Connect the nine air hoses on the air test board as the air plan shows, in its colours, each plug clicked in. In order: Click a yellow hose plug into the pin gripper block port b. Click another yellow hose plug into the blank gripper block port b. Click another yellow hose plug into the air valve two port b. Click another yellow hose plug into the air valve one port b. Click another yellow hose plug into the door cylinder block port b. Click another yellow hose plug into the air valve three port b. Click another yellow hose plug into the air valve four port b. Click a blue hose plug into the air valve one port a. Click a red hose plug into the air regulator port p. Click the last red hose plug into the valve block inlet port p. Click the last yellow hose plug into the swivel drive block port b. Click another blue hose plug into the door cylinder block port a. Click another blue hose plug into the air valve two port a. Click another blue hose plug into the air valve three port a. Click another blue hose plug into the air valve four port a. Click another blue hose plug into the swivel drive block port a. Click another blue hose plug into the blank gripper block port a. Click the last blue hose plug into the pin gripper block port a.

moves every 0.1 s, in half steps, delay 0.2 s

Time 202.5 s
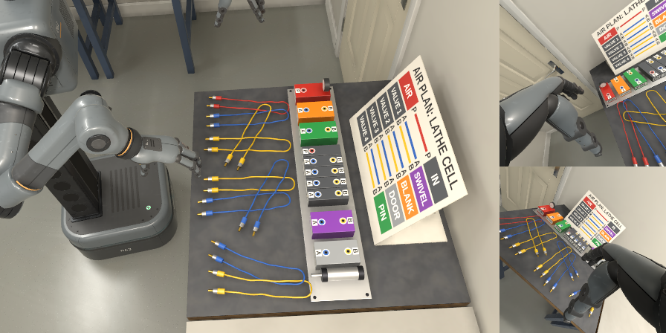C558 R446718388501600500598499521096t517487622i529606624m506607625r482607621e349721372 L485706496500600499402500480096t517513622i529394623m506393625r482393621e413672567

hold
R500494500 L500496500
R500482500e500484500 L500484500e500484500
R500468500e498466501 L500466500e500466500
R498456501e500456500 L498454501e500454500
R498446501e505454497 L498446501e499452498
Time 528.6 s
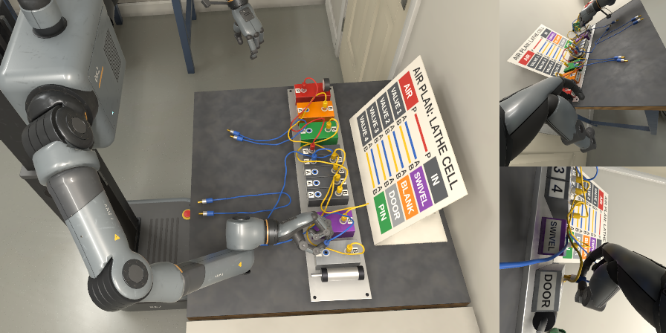C558 R539764356578541453561464570002t517531608i525554610m506545563r486544556e435698314 L489755521500600501440500580039t517492616i527415617m506456575r487460566e411651555

R500500494
R500504498e506496502
R500508500
R500510500
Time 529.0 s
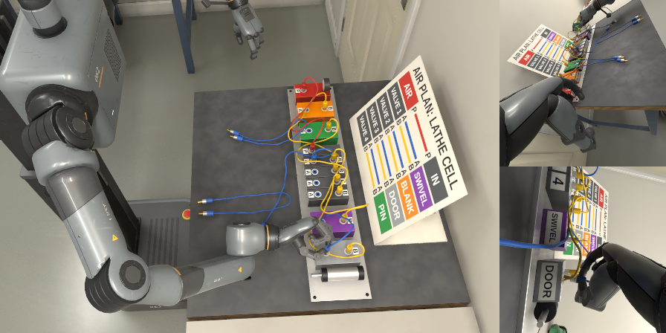C558 R539764354578541453561464570002t517531608i525554610m506545563r486544556e435697314 L489755521500600501440500580039t517492616i527415617m506456575r487460566e411651555

R498510502
R498508502t504514494i499486490r500499501
Rt504517492i499484488
Rt504519491i499482486
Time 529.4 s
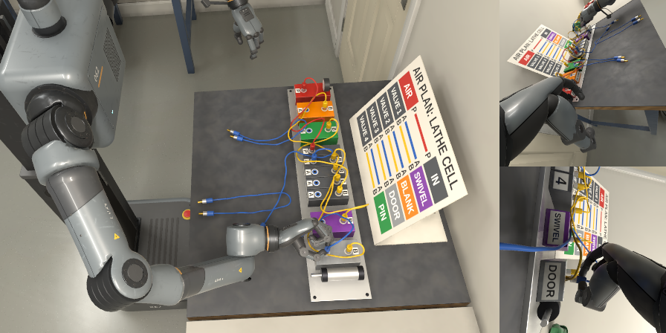C558 R539765354578541453561464570002t517531608i525554610m506545563r486543556e435698314 L489755521500600501440500580039t517492616i527415617m506456575r487460566e411651555

Rt505521489i499481484
Rt505524487i498478482
R500502500
R500496500i499478481
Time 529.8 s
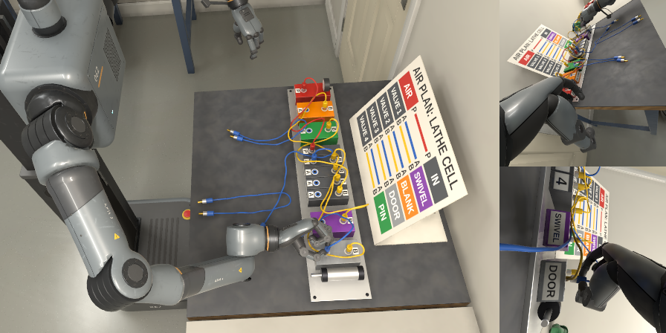C558 R539765354578541453561464570001t516532608i525554610m506545563r486543556e435698314 L489755521500600501440500580039t517492616i527415617m506456575r487460566e411651555

R500488500
R500482500t506521489i499480483
R500482500t505517492i499483487m500501499r500501499
R500486498t504513494i499486490
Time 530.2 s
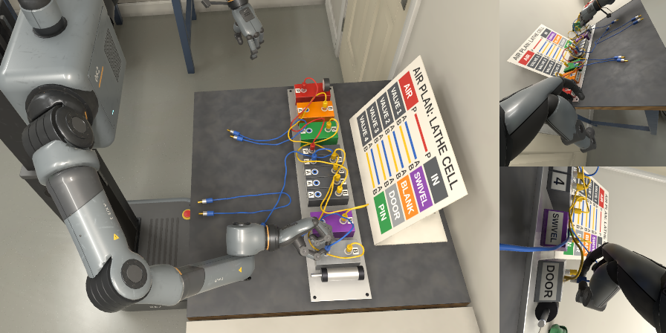C558 R539763354578541453561464570001t516532608i525554610m506545563r486543556e435696314 L489755521500600501440500580039t517492616i527415617m506456575r487460566e411651555

R500492496t504511495i499488491
hold
Rm500499501
hold
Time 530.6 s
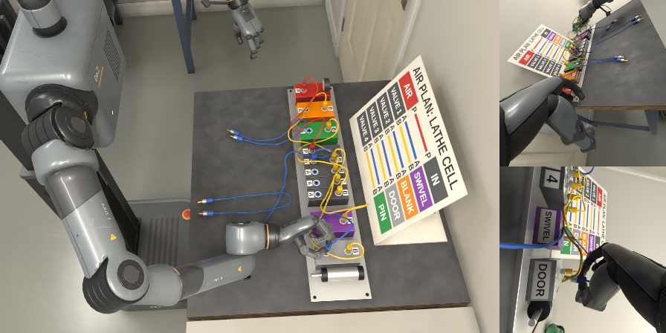C558 R539761354578541453561464570002t517532608i525554610m506546562r486544556e434695313 L489755521500600501440500580039t517492616i527415617m506456575r487460566e411651555

hold
R500494502
R504488504
R506482504
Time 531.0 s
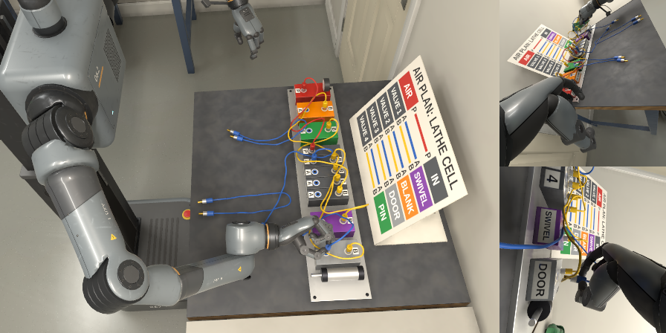C558 R539761354578541453561464570001t517532608i525554610m506545563r486544556e434695313 L489755521500600501440500580039t517492616i527415617m506456575r487460566e411651555

R506480504
R506482500
R502490496
R500496496
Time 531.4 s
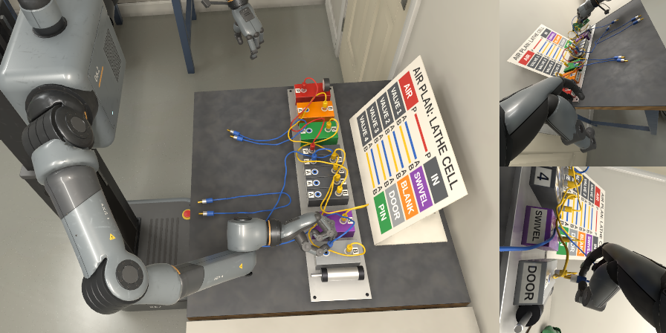C558 R541757355578541453561464570001t517531608i525554610m506545563r486544556e434693312 L489755521500600501440500580039t517492616i527415617m506456575r487460566e411651555

hold
hold
R502500500
R510502496498500500500
R518506493496500500500
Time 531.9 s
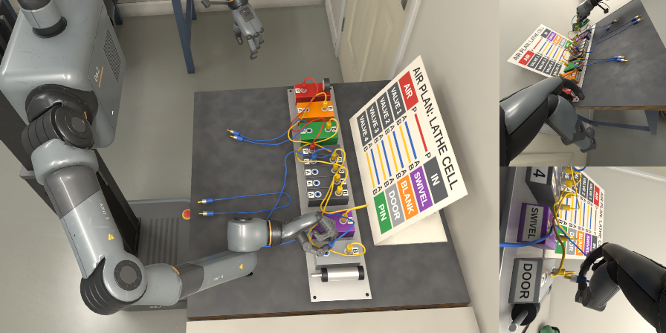C558 R541757354578541453561464570001t517531608i525554610m506545563r486544556e434693312 L489755521500600501440500580039t517492616i527415617m506456575r487460566e411651555

R520510491496500500500
R520512491496500500500
R512518494
R504522498498500500500
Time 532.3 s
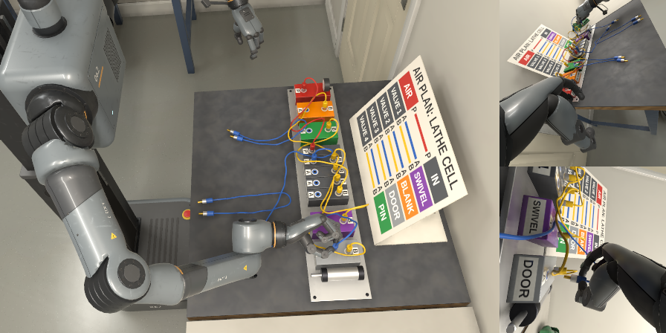C558 R544758352578540452561466571001t517531608i525554610m506545563r486544556e436695314 L489755521500600501440500580039t517492616i527415617m506456575r487460566e411651555

R500522500
R500518502
R500512508
R501504520
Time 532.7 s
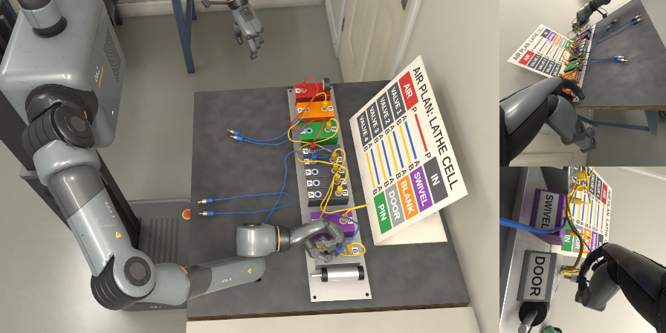C558 R546763352578539451561467572001t517531608i525554610m506545563r486544556e437697315 L489755521500600501440500580039t517492616i527415617m506456575r487460566e411651555

R501500528
R501500532e512506510
R499502536t504513494i499487490r500499501
R499502532t504512495i499487491
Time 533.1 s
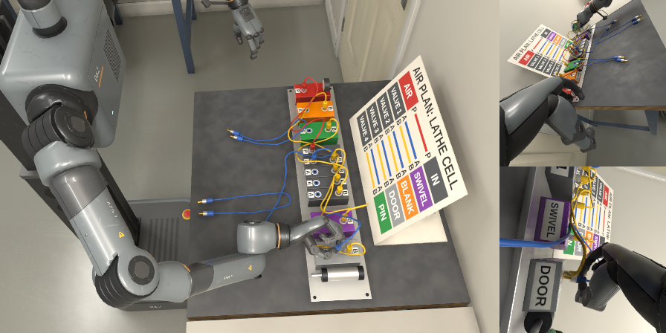C558 R546763356578539451561467572002t517531608i525554610m506545563r486544556e439699317 L489755521500600501440500580039t517492616i527415617m506456575r487460566e411651555

R497498520i499488491
R492498508
R484498501
R480500495
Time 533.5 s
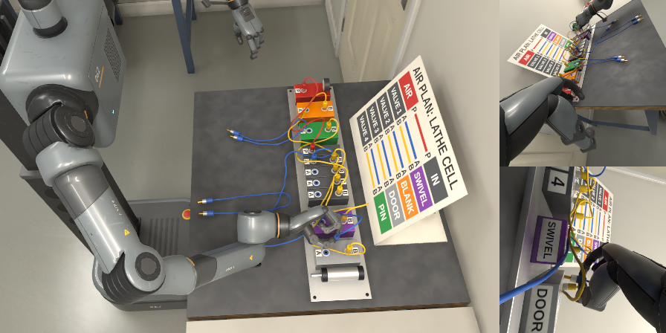C558 R545764362578539451561467572002t517531608i525554610m506545563r486543556e439701318 L489755521500600501440500580039t517492616i527415617m506456575r487460566e411651555

R481500485
R487498474
R489498468
R487500468
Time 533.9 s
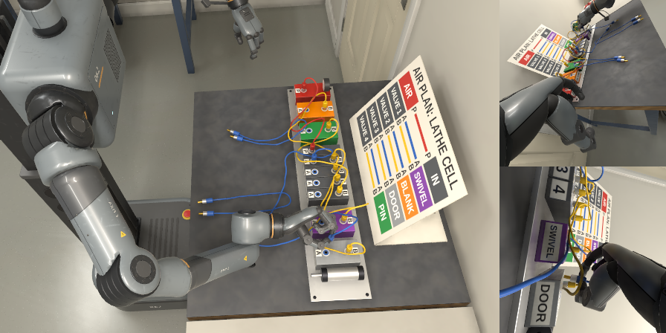C558 R542764360578539451561467572002t517531608i525554610m506545563r486543556e437699316 L489755521500600501440500580039t517492616i527415617m506456575r487460566e411651555

R489500478
R496500488
hold
hold
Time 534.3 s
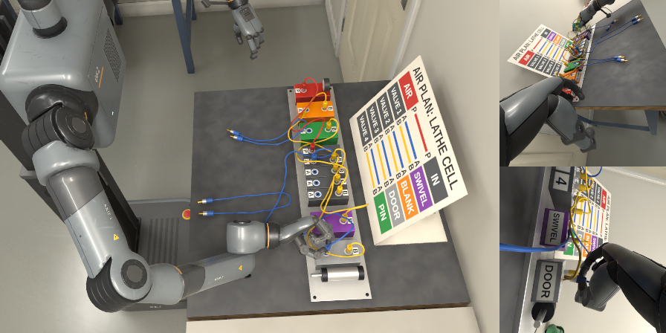C558 R539763354578539452561467572002t517531608i525554610m506545563r486543556e434697314 L489755521500600501440500580039t517492616i527415617m506456575r487460566e411651555

R498504500
R498510500
R500512500
R500508500
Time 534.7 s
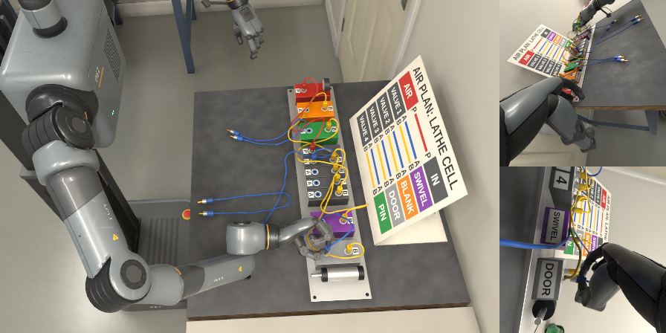C558 R539764354578539451561467572002t517531608i525554610m506545563r486543556e435698314 L489755521500600501440500580039t517492616i527415617m506456575r487460566e411651555

Rt503513495i499487490
Rt503515493i499485488
Rt504517492i499483487
Rt504520491i498481485
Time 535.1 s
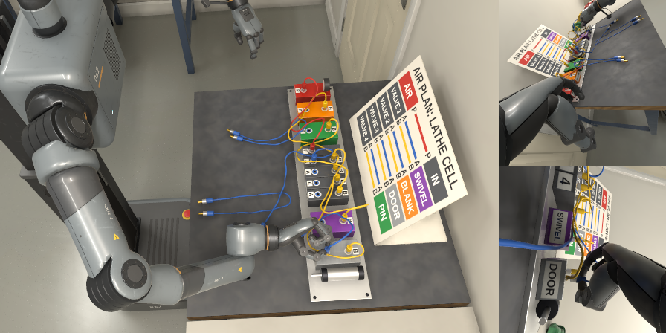C558 R539765354578539451561467572002t517531608i525554610m506545563r486543556e435698314 L489755521500600501440500580039t517492616i527415617m506456575r487460566e411651555

Rt505523488i499479482
R500500500t505524487i498478481
R500496500
R500494498
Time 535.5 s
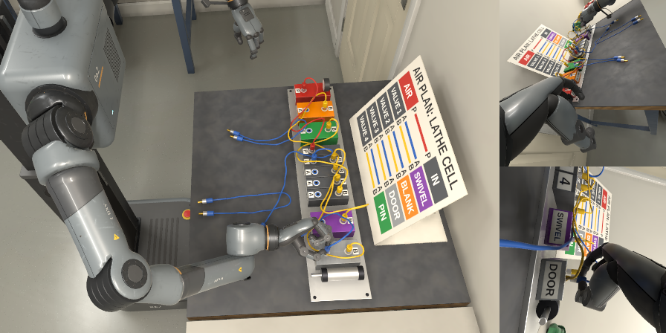C558 R539765354578539451561467572001t517532608i525554610m506545563r486543556e435698314 L489755521500600501440500580039t517492616i527415617m506456575r487460566e411651555

R500492498t505520490i499481484
R500486500t504515493i499484488m500501499r500501499
R500480502t503511495i499488491
R500476504
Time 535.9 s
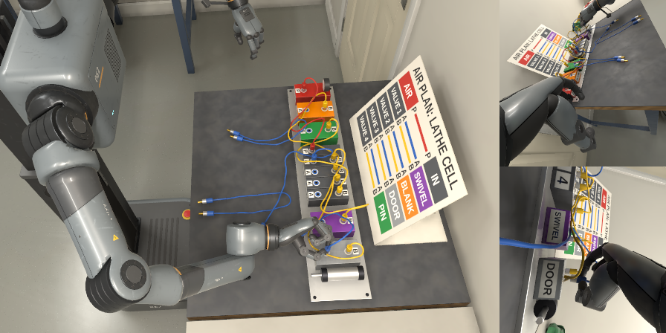C558 R539763354578539451561467572001t517532608i525554610m506545563r486543556e434697314 L489755521500600501440500580039t517492616i527415617m506456575r487460566e411651555

R498474502
R496480496
R490490490e496482492
R484500487m500499501r500499501
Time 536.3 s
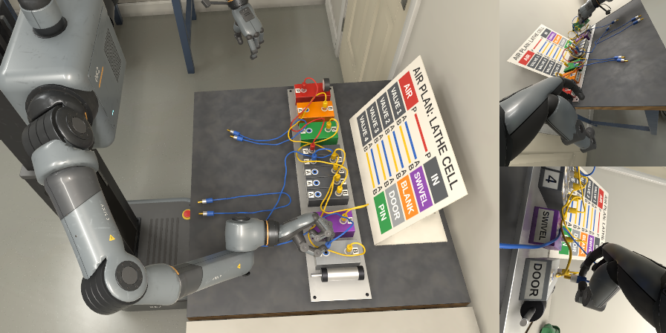C558 R539758354578539451561467572002t517531608i525554610m506546562r486544556e433694312 L489755521500600501440500580039t517492616i527415617m506456575r487460566e411651555

R480508489
R482520493
R488524496
R494524502
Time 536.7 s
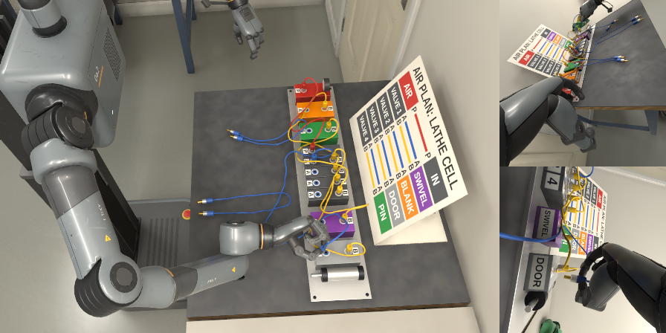C558 R535760352578539452561467572001t517531608i525554610m506545563r486543556e432693311 L489755521500600501440500580039t517492616i527415617m506456575r487460566e411651555

R498518506
R501510516
R503504524
R507500532
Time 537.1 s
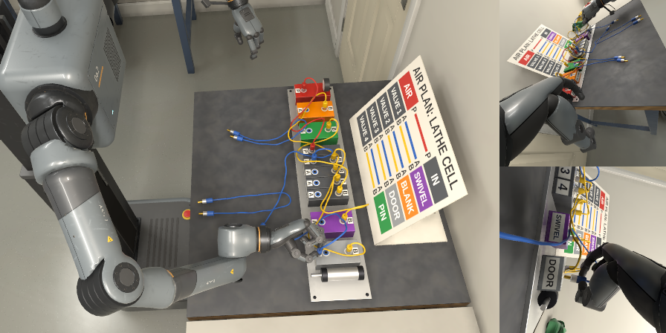C558 R534764354578539451561467572001t517531608i525554610m506545563r486543556e432696312 L489755521500600501440500580039t517492616i527415617m506456575r487460566e411651555

R511498538
R513500538
R511500538
R509500536
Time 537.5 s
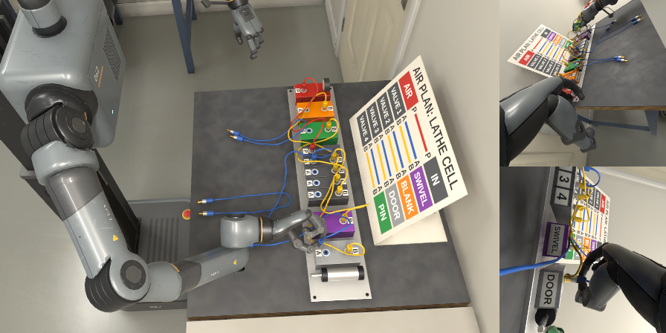C558 R537764361578539451561467572001t517531608i525554610m506545563r486543556e435700315 L489755521500600501440500580039t517492616i527415617m506456575r487460566e411651555

R509500530e516510513
R505500518
R502498504
R501500484t502513494i499488492
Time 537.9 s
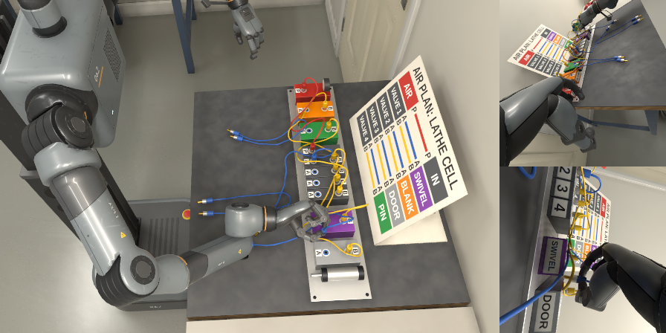C558 R538764367578539451561467572001t517531608i525554610m506545563r486543556e437702318 L489755521500600501440500580039t517492616i527415617m506456575r487460566e411651555

R503500466
R503498456
R502498454
R503500460
